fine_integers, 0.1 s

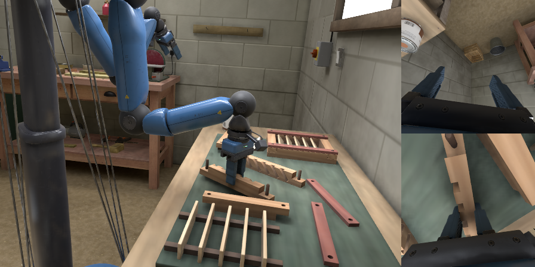R 288 -468 988, 0 1 -100, -99 -12 0, 28. L 591 313 1287, 62 12 -78, -4 99 12, 94. Base. Camera -356 -1059 1388, 62 73 -30, 77 -63 6
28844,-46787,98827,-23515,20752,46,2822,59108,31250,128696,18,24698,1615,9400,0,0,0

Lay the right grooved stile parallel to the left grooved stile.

28809,-46704,98500,-23509,20759,42,0,59112,31252,128684,19,24699,1617,9400,-2,-10,-2
